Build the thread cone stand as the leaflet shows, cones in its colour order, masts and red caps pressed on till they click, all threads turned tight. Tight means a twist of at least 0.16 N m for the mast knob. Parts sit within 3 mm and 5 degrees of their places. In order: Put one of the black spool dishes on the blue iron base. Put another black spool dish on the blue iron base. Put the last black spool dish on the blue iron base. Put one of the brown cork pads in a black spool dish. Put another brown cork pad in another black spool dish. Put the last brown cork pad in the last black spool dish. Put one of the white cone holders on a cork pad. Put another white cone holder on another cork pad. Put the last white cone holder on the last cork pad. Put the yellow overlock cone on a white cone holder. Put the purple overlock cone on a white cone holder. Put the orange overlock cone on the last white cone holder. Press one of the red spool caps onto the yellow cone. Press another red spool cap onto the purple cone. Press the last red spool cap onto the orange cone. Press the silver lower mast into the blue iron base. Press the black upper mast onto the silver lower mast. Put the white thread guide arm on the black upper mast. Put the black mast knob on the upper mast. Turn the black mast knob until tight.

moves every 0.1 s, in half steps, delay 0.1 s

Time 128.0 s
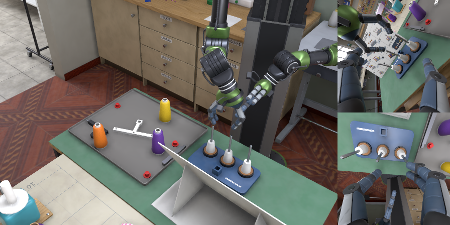C540 R540700485496600503416495553054t500464645i512535647m488535647e546674569 L569701501432529432486586549126t500575645i512426647m488426647e688668564

R386510615498542500500
R386510615498544500500
R386510615500544500500
R384508616500544500500
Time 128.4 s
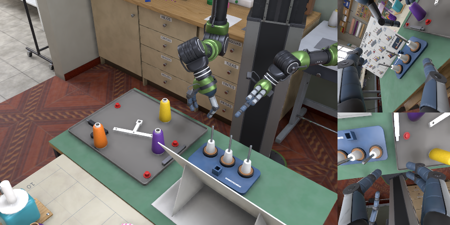C540 R522702504498600503431496572054t500464645i512535647m488535647e548676585 L569701501432529432486586549126t500575645i512426647m488426647e688668564

R384508616500542500500
R384508616500542500500
R386512613500540500500
R399522602500536502500
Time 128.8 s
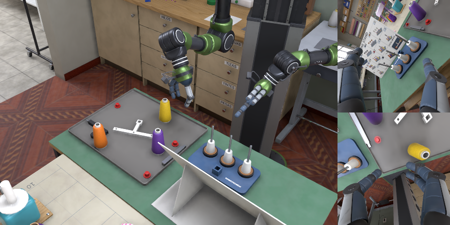C540 R505703521499600502448498585054t500464645i512535647m488535647e554676592 L569701501432528432486586549126t500575645i512426647m488426647e688668564

R413532584500530502500
R442540557500520502500
R467538532500512502500
R487528513
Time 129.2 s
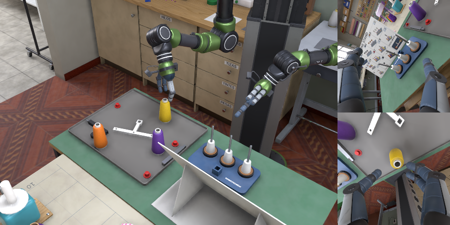C540 R494709532499600502460498592054t500464645i512535647m488535647e557675592 L569701501433529432486586549126t500575645i512426647m488426647e688668564

hold
hold
hold
hold
R500504502
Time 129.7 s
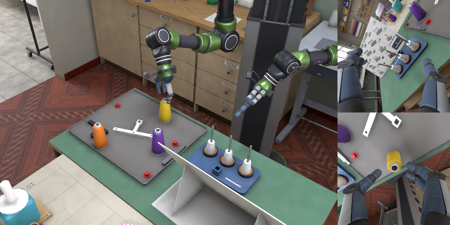C540 R493710533499600502461497592054t500464645i512535647m488535647e558675592 L569701501433529432486586549126t500575645i512426647m488426647e688668564

R500512502
R500524502
R500534500
R500540500
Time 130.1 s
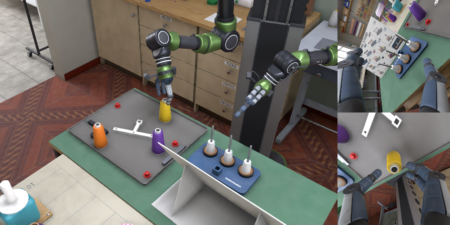C540 R493713533499600502461497592054t500464645i512535647m488535647e558675592 L569701501433529432486586549126t500575645i512426647m488426647e688668564

R500540500
R502532502
R502524502
hold
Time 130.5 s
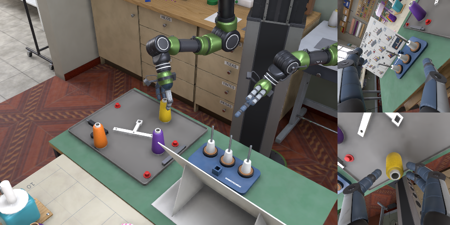C540 R493719533499600502461497592054t500464645i512535647m488535647e559675593 L569701501433529432486586549126t500575645i512426647m488426647e688668564

hold
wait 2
R500500500500498500500t500508500i500491500m500492500
R500500500500496500500t500512500i500488500m500488500
Rt500512500i500488500m500488500
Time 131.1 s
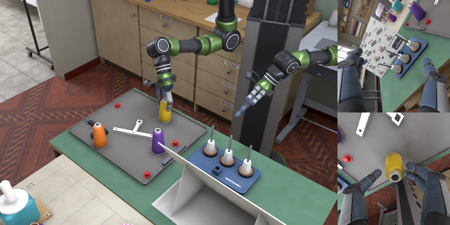C540 R493720532499600502460497592042t500470646i512529647m488529647e559675593 L569701501433529432486586549126t500575645i512426647m488426647e688668564

Rt500502499i500498499m500498499
R500498502500498500500t500508498i500494498m500494498
Rt500515495i500489496m500488496
Rt500519494i500486496m500485496
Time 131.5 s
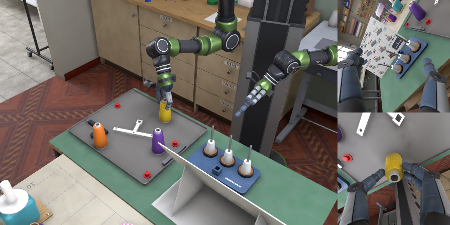C540 R493720532499600502459497591034t500474645i512524646m488526646e559675593 L569701501433529432486586549126t500575645i512426647m488426647e688668564

Ri500486496m500485496
R502488502t500518494i500485496m500484496
R502474500t500518493i500484495m500483495
R509452491t500519493
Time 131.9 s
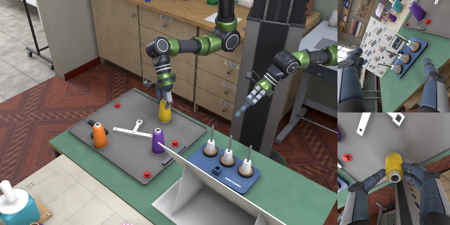C540 R493719533499600502459497591032t500476645i512524646m488525646e559675593 L569701501433529432486586549126t500575645i512426647m488426647e688668564

R522434477500498500500
R543424455500496500500m500483495
R565422430502492500500
R583422410500490500500
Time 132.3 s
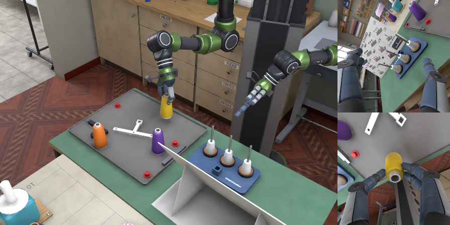C540 R499708526498600503457497590031t500476644i512524646m488525646e557675593 L569701501433528432486586549126t500575645i512426647m488426647e688668564

R593422399500488500500
R597424397500488498500
R597424395500488498500
R597424397500490498500
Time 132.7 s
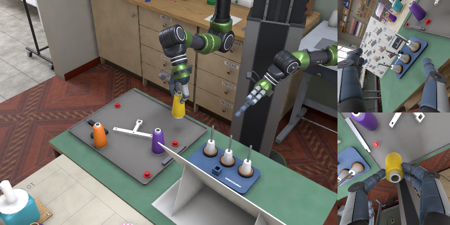C540 R513695509498600503451496587031t500476644i512524646m488525646e550676587 L569701501433529432486586549126t500575645i512426647m488426647e688668564

R599424394498490498500
R599424394498490498500
R597428397498488498500
R586446410500490498500
